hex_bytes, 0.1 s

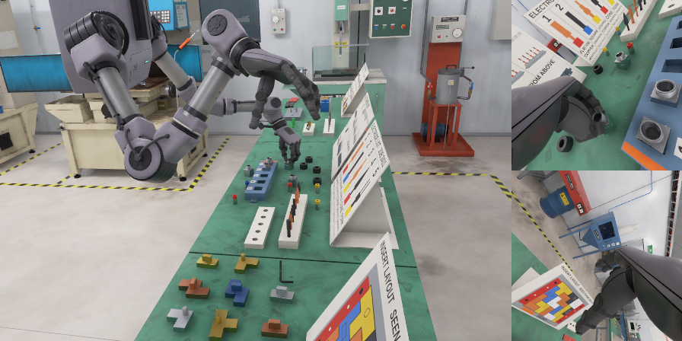R 41 197 740, 2 82 -58, 95 -19 -24, 96, tips 15 -12 123, 26 105 124, 5 106 125, -16 106 122, -40 102 103. L 106 619 1632, 0 100 0, -70 0 71, 17, tips 15 -31 124, 22 -62 125, 5 -64 125, -11 -40 59, -27 -38 54. Base. Camera 666, -2 38 93, 100 6 0

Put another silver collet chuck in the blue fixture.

80080080080080080000080080080080080080080080080080080080080080080081D80177A8007F5797FD4800800800800800800800800800800800800800800800800800800
